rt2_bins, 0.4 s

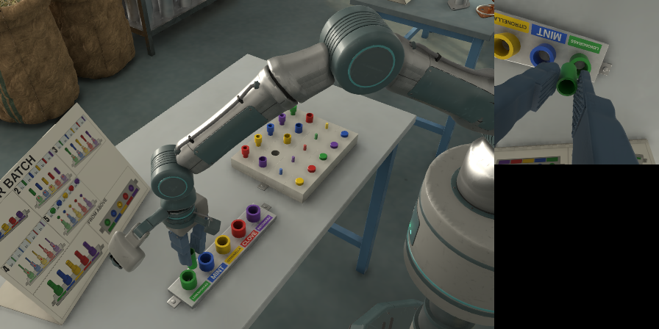R 598 366 105, 1 2 -100, 26 97 2, 21. Base. Camera 220 849 929, 31 -66 -68, -92 -40 -4

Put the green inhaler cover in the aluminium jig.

0 129 140 122 128 128 128 216 128 128 128
